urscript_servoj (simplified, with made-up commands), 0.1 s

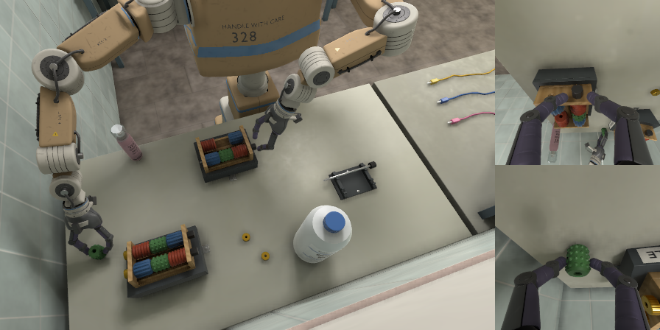R joints 90 68 -123 61 -26 6 19, 488 -651 33, 53 -13 -84, 25 97 0, 34, tips 0 -25 146, 0 26 146. L joints 96 -2 -104 94 -48 1 7, 327 -96 100, 0 -46 -89, 100 -1 0, 29, tips 0 23 146, 0 -23 147. Torso joints 538. Base. Camera 766 -277 882, -42 14 -90, 32 95 0
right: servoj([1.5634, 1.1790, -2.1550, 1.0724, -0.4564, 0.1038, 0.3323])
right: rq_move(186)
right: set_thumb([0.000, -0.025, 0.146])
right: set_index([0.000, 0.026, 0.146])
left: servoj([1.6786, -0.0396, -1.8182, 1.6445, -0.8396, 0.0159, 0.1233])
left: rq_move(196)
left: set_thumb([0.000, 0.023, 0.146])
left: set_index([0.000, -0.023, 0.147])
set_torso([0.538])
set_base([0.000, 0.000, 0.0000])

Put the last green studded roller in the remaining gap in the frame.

right: servoj([1.5943, 1.1913, -2.1518, 1.0939, -0.4921, 0.0962, 0.3284])
right: rq_move(216)
right: set_thumb([0.000, -0.015, 0.143])
right: set_index([0.000, 0.009, 0.141])
left: servoj([1.6809, -0.0072, -1.8198, 1.6641, -0.8384, 0.0196, 0.1102])
left: rq_move(185)
left: set_thumb([0.000, 0.026, 0.146])
left: set_index([0.000, -0.026, 0.147])
set_base([0.000, 0.000, 0.0005])
